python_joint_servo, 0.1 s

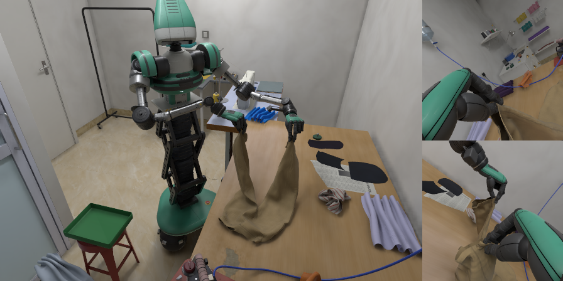R joints 49 22 -65 104 23 -54 37, 489 106 1102, 28 24 -93, 72 58 37, 0, tips 14 40 126, 23 51 126, 7 52 127, -10 43 56, -22 42 51. L joints 39 30 -16 63 87 -42 -55, 680 262 1097, 49 -32 -81, -68 43 -59, 0, tips 15 -42 125, 26 -48 125, 6 -49 126, -11 -43 56, -22 -41 51. Torso joints 429. Base. Camera 1390 -641 1731, -73 46 -51, 53 84 -1
right.servo_j([0.856, 0.382, -1.127, 1.823, 0.397, -0.945, 0.643])
right.gripper.move(0.000)
right.move_thumb(0.014, 0.040, 0.126)
right.move_index(0.023, 0.051, 0.126)
right.move_middle(0.007, 0.052, 0.127)
right.move_ring(-0.010, 0.043, 0.056)
right.move_little(-0.022, 0.042, 0.051)
left.servo_j([0.678, 0.530, -0.279, 1.105, 1.518, -0.728, -0.968])
left.gripper.move(0.000)
left.move_thumb(0.015, -0.042, 0.125)
left.move_index(0.026, -0.048, 0.125)
left.move_middle(0.006, -0.049, 0.126)
left.move_ring(-0.011, -0.043, 0.056)
left.move_little(-0.022, -0.041, 0.051)
torso.move(0.429)
base.move(0.000, 0.000, 0.000)

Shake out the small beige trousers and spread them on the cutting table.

right.servo_j([0.865, 0.396, -1.115, 1.798, 0.426, -0.921, 0.621])
right.move_thumb(0.019, 0.076, 0.109)
right.move_index(0.019, 0.033, 0.118)
right.move_middle(0.004, 0.032, 0.116)
right.move_ring(-0.010, 0.044, 0.055)
right.move_little(-0.021, 0.041, 0.051)
left.servo_j([0.736, 0.485, -0.298, 1.028, 1.508, -0.725, -0.994])
left.move_thumb(0.019, -0.076, 0.108)
left.move_index(0.018, -0.033, 0.118)
left.move_middle(0.004, -0.032, 0.115)
left.move_little(-0.021, -0.041, 0.051)
base.move(-0.010, 0.005, 0.007)
